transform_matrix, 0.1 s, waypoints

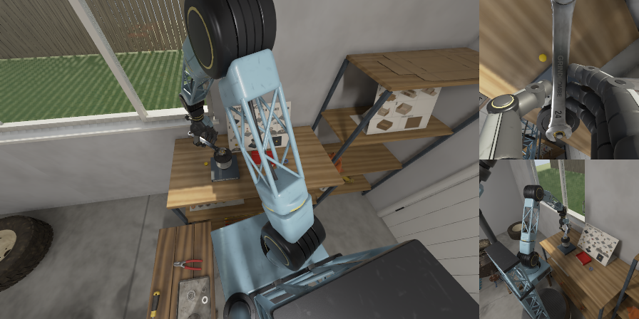R 668 152 186, 3 -6 -100, 55 -83 7, 19, tips 0 -22 175, 30 20 178, 0 21 178, -30 22 178. Camera 11 179 855, 57 -20 -80, -33 -94 0
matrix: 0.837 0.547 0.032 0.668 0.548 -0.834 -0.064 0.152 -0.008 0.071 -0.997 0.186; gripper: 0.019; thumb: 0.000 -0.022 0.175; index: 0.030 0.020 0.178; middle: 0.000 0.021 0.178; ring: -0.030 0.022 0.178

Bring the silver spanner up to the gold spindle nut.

matrix: 0.802 0.596 0.036 0.662 0.597 -0.800 -0.062 0.156 -0.008 0.071 -0.997 0.187; gripper: 0.005; thumb: 0.000 0.001 0.165; index: 0.030 0.008 0.174; middle: 0.000 0.009 0.173; ring: -0.030 0.008 0.173
